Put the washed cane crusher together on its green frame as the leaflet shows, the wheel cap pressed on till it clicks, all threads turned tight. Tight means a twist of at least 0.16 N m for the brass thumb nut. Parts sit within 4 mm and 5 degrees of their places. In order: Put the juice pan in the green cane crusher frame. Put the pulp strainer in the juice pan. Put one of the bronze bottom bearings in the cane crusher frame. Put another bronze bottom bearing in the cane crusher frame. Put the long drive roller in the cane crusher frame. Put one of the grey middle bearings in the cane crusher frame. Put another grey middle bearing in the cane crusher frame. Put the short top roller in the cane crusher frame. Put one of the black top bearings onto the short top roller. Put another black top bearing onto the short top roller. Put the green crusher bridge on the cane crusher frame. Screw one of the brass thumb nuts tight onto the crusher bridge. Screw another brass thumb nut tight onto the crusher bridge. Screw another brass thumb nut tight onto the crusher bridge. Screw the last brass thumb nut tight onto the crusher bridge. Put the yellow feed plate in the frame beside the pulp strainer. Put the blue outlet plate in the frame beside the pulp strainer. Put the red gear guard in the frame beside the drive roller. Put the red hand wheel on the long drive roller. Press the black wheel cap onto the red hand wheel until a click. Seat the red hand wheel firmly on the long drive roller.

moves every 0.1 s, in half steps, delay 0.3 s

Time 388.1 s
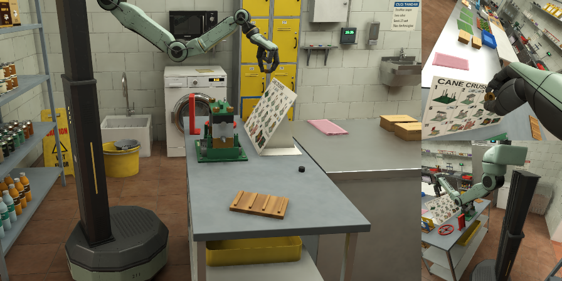C519 R565568696499600498590500456019t519535649i532573651m507574650r486552567e461549721

B511499451
B510499455
B509500460
R499498502 B507500465
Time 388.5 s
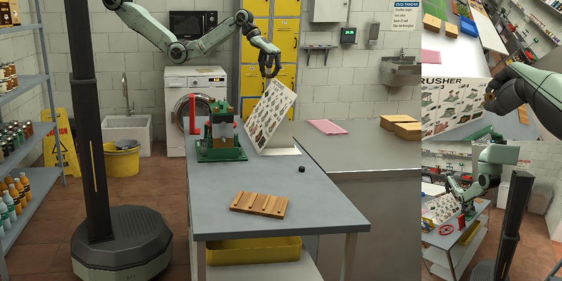C519 R562568663499600498581500441019t519535649i532573651m507574650r486552567e464549707

B506500470
B506500475
R499498502 B505500481
B503500486
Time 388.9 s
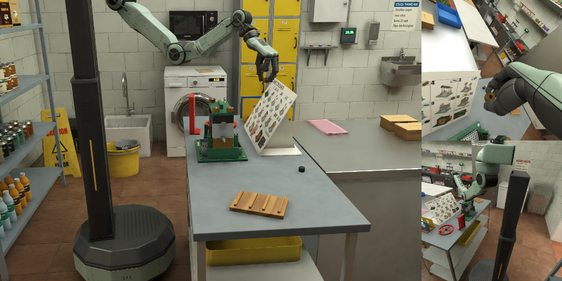C519 R555568638499600498572500430019t519535649i532573651m507574650r486552567e464549694

R501500504 B501500492
hold
hold
hold
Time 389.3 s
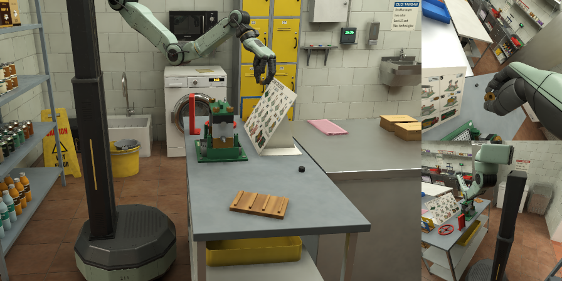C519 R552568630499600498568500427019t519535649i532573651m507574650r486552567e463549691

hold
hold
R500498500500498500500
hold
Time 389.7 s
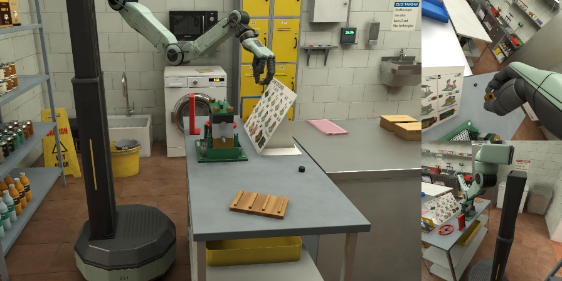C519 R551568629499600498568499427019t519535649i532573651m507574650r486552567e463550691

hold
hold
R488504510
R473508521500502500500
